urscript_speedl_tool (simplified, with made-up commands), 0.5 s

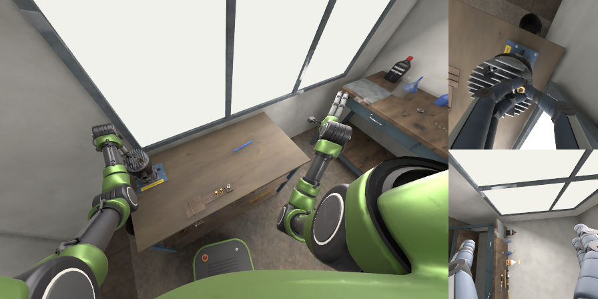R 489 493 559, 46 0 89, 0 -100 0, 126, tips 0 -87 139, 12 86 140, -12 85 140. L -560 754 492, 3 100 -5, -70 5 71, 0, tips 0 10 144, 12 -8 146, -12 0 143. Base. Camera 1028, 0 82 57, 100 0 0

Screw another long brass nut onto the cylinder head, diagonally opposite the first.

right: speedl(in_tool([-0.002, 0.000, 0.000, 0.00, 0.00, 0.00]), a=5)
right: rq_move(1)
right: set_thumb([0.000, 0.000, 0.000])
right: set_index([0.000, 0.000, 0.000])
right: set_middle([0.000, 0.000, 0.000])
left: speedl(in_tool([0.000, -0.001, -0.001, 0.00, 0.00, 0.00]), a=5)
left: rq_move(203)
left: set_thumb([0.000, 0.050, 0.015])
left: set_index([0.000, -0.051, 0.013])
left: set_middle([0.000, -0.054, 0.012])
set_base([0.000, 0.000, 0.000])
